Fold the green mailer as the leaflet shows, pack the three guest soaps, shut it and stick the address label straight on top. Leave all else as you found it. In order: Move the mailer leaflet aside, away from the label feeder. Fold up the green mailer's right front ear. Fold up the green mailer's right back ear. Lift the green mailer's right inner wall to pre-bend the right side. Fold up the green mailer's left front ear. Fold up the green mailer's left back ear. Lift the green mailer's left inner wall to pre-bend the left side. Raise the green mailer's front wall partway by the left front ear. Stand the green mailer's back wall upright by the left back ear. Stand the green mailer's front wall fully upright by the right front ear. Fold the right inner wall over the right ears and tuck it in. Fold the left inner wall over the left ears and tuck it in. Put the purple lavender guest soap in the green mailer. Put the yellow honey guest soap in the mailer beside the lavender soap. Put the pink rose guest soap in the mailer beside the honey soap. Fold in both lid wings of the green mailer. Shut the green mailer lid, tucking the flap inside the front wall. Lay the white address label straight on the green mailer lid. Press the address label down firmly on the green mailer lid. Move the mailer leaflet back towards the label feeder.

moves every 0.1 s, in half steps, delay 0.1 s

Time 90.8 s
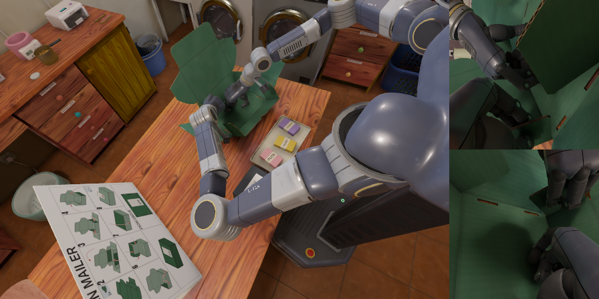C560 R491682403500600500405500470030t516516607i516578607m506544574r490540566l478539560e584604435 L465670389453578542435501424000t511463624i522450625m504451625r490457556l478458551e480619274

R505514504 L513530488e507510494
R507490505504494501500e504484506 L507524492e505508498
R511458504507488503500t497497500i499504502 Lt509475490
R511422500510484506500t501500500i500501500
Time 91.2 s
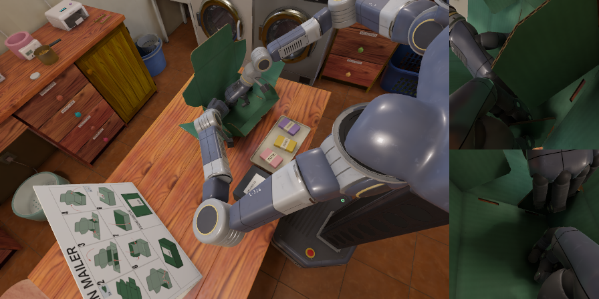C560 R492681404500600502406500467033t514515607i515581609m506544574r490540566l478539560e585600436 L467672388453578542435501424000t512463623i522450625m504451624r490457556l478458551e481621273

R514406497512482509500t502501500i500498499e524448520
R512406496512482509500i500497499e521446517
R512418496509484505500e517456511
R507452498506490502500i500498499e510474506
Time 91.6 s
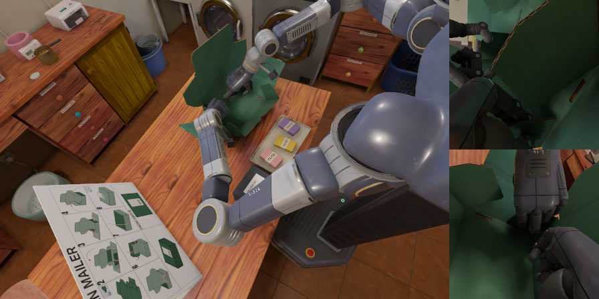C560 R494661404493599510411498455031t515515607i516579608m506544574r490540566l478539560e590589440 L467672388453578542435501424000t512463624i522450625m504451624r490457556l478458551e481620273

R503486499i500499499e499490502
hold
hold
hold
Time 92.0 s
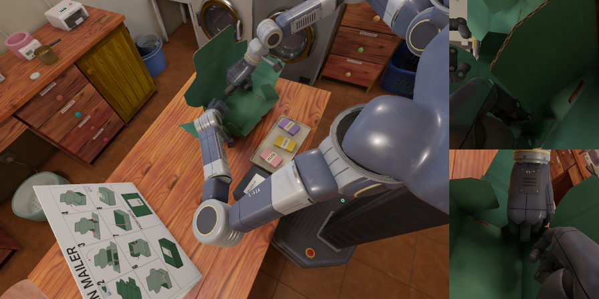C560 R494657404492599512412499452031t515515607i516578607m506544574r490540566l478539560e590588440 L467672388453578541435501424000t512463624i522450625m504451624r490457556l478458551e481621272

Rt501499504i500503506m500500504
Rt503492512i501512514m499505522
Rt500482516i503521516m498527543
Rt497477511i505522509m499552544
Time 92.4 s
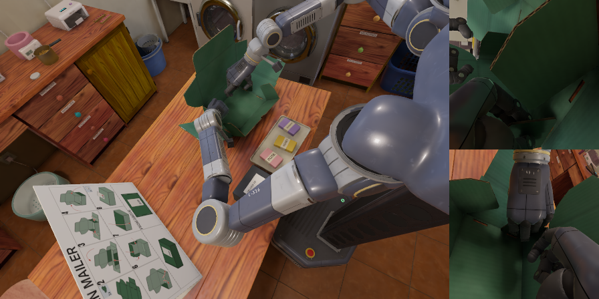C560 R495657404492599512412499452041t517510616i516587619m506545590r490540566l478539560e590588440 L467672388453578541435501424000t512463624i522450625m504451624r490457556l478458551e481621272

Rt499482504i505510503m500554526
Rt499490499i505502500m502534506
Ri503502500m502516500
hold
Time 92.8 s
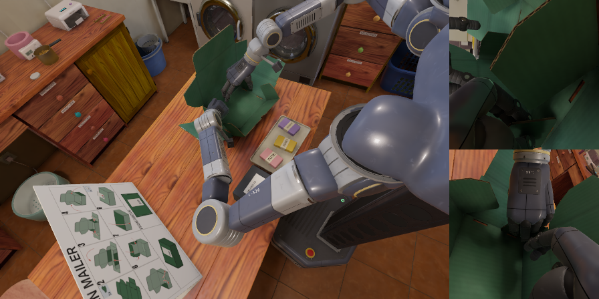C560 R494657404492599512412499452096t515489623i522603625m505601625r490540566l478539560e590588440 L467672388453578542435501424000t512463624i522450625m504451624r490457556l478458551e481621272

Ri501502500
R504498500499498502500t500512501i501488501m500491499
R516498504503496503500t500517501m500489499
R526496506505492504500t500515501i500488500m500489500
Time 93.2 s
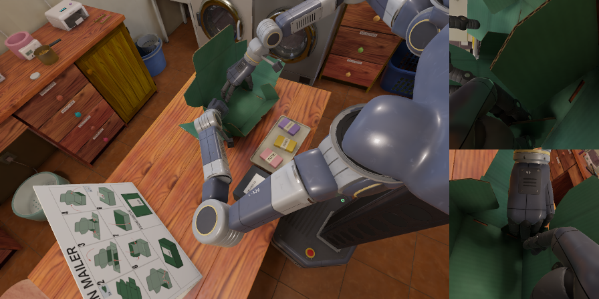C560 R495657404491599512413498452090t515495624i524598626m506600625r490540566l478539560e592588441 L467672388453578542434501424000t512463624i522450625m504451624r490457556l478458551e481621272

R531496508507490505500t500512500i500489500m500487500
R536496507507490505500t500514500i500488500m500487500
R540494509509488505500t500513500i500488500m500488500
R541494509509486505500t500511500i500488500m500488500
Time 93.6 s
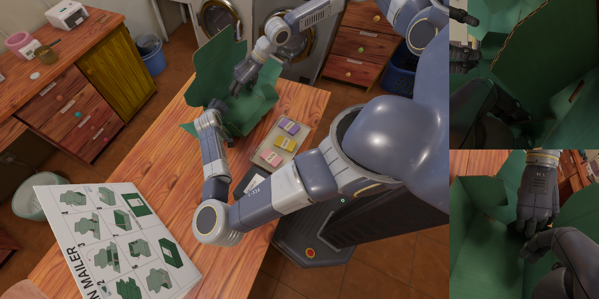C560 R502656406487598516416497445056t515513624i524583625m506584625r490540566l478539560e601587443 L467672388453578542435501424000t512463624i522450625m504451624r490457556l478458551e481621272

R542496508509486505500t500499500i500499500m500499500e545494506
R542496508509486505500t501508498i499496499m500496499r500500498l500500499e545494504
R541494509509486505500t500502500i500496500m500495500r500500499l501500500e548496503 Lt509475489
R540494509509488505500t500507499i500494499m500495499l501500499e549500501
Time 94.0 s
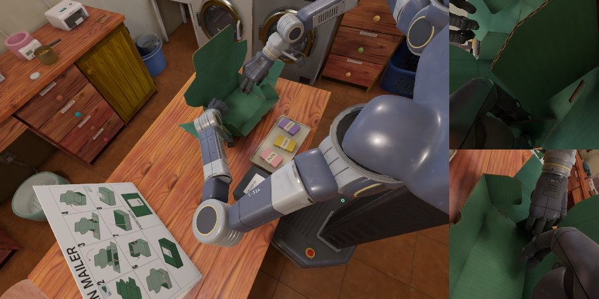C560 R511655408480596521423498436041t516521624i523576625m506577625r490540565l478539559e611586444 L467672388453578541435501424000t512463624i522450625m504451624r490457556l478458551e481621272

R540496507509488505500t499499501i500499501m500499501r500500501l500500501e543498499
R536496507507488505500t500503500i500498500m500499500l500500501
R532496506505490504500t501512498i499494499m500494499r500501498l500500498
R528496506505490504500t500499500i500499500m500498500r500501500l501500500 L497510497
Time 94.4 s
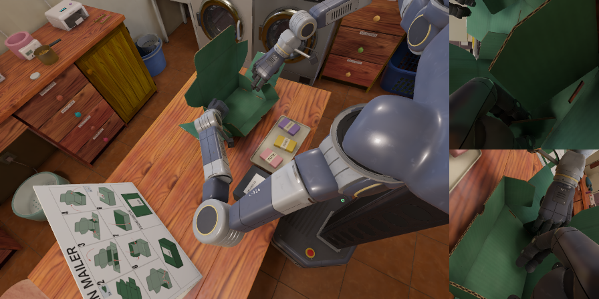C560 R519654410474593524429498429034t515524624i524572625m506574625r490540566l479539560e621586443 L467673388453578541435501424000t513463624i522450625m504451624r490457556l478458551e481621272

R526498506506492502500i500502501r500500501
R522496504506492502500i501504501l500500501
R518498503504494501500
R515498501504496501500
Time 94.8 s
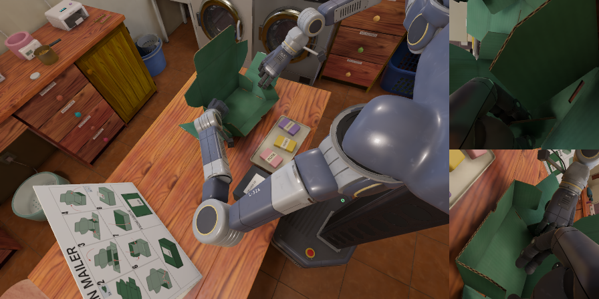C560 R524653412470592526434500425035t515522624i524572626m506572625r490540566l479539560e627587442 L467673388453578541434501424000t513463624i522450625m504451624r490457556l478458551e481621272

R507500498502498501500t500499500
hold
R500500500
hold
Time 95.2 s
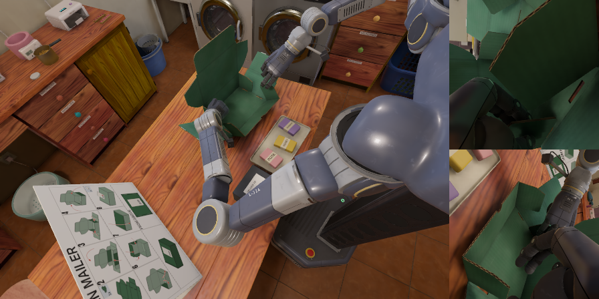C560 R526653412469591527435500424036t515521624i524573626m506572625r490540566l479539559e628587442 L467673388453578541434501424000t513463624i522450625m504451624r490457556l478458551e481621272

R500504500t500505500i500494499m500495500
R501518498e496506500
R501528498i500494500m500495500e496512500
R501530498501500503500t500504500i500496500m500495500e496518499
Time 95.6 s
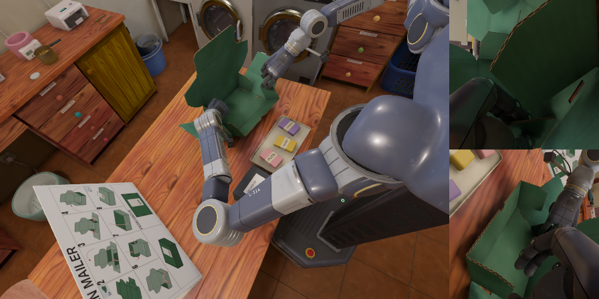C560 R526656412469591527435500424026t515526624i524567625m506567625r490540566l479539559e628588442 L467673388453578541434501424000t513463624i522450625m504451624r490457556l478458551e481621272

R501526496i500496500m500495500e498512499
R501522498t500503500i500495500m500495500e498514499
R501516498t500504500m500495500e498512499
R501508498t500504500i500496500m500495500 Lt508476490m501511494
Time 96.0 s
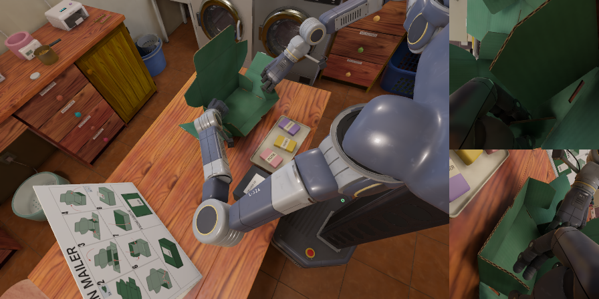C560 R526661412468591527435500424017t515529624i524562625m506561625r490540566l479539559e627591442 L467673388453578541435501424000t513463624i522450625m504451624r490457556l478458551e481621272

Rt500504500i500495500m500495500
Rt500504500i500495500m500495500
Rt500504500i500495500m500495500
Rt500504500i499495500m500495500
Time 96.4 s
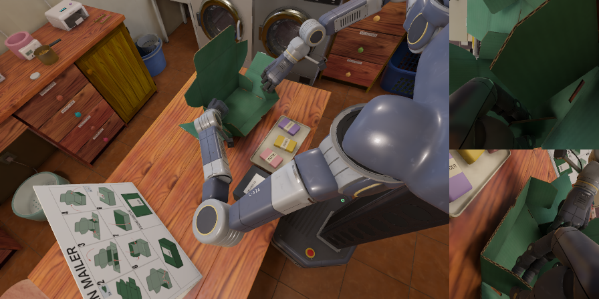C560 R526662412468591527435500424006t515534624i524556625m506555625r490540566l479539559e627591442 L467673388453578541435501424000t513463624i522450625m506451624r490457556l478458551e481621272

Rt500504500i499495500m500496500
Rt500505500i500496500
Rt500503499i500498499m500498499
R500504500t501512496i499495498m499494497r500500498l500500498
